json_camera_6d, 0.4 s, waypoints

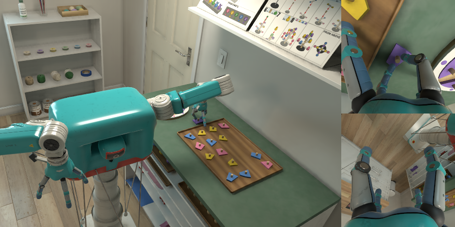R -346 240 958, -9 82 57, 87 -22 44, 126, tips 0 -73 123, 72 0 123, 0 72 123, -72 0 123. L 174 26 1858, -9 81 58, -94 12 -31, 21, tips 0 17 123, 96 0 109, 0 -17 123, -94 0 111. Base. Camera 1094, 9 -82 -57
{"right": {"position": [-0.346, 0.240, 0.958], "rotation": [-0.487, -0.534, 0.691, 0.869, -0.218, 0.444], "gripper": 0.126, "thumb": [0.000, -0.073, 0.123], "index": [0.072, 0.000, 0.123], "middle": [0.000, 0.072, 0.123], "ring": [-0.072, 0.000, 0.123]}, "left": {"position": [0.174, 0.026, 1.858], "rotation": [0.323, 0.573, -0.753, -0.942, 0.117, -0.314], "gripper": 0.021, "thumb": [0.000, 0.017, 0.123], "index": [0.096, 0.000, 0.109], "middle": [0.000, -0.017, 0.123], "ring": [-0.094, 0.000, 0.111]}, "base": [0.000, 0.000, 0.000]}

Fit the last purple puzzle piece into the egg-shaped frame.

{"right": {"position": [-0.345, 0.240, 0.958], "rotation": [-0.487, -0.535, 0.690, 0.869, -0.218, 0.444], "gripper": 0.126, "thumb": [0.000, -0.073, 0.123], "index": [0.072, 0.000, 0.123], "middle": [0.000, 0.072, 0.123], "ring": [-0.072, 0.000, 0.123]}, "left": {"position": [0.176, 0.010, 1.845], "rotation": [0.289, 0.578, -0.763, -0.953, 0.097, -0.287], "gripper": 0.021, "thumb": [0.000, 0.017, 0.123], "index": [0.096, 0.000, 0.108], "middle": [0.000, -0.017, 0.123], "ring": [-0.097, 0.000, 0.108]}, "base": [0.000, 0.000, 0.000]}
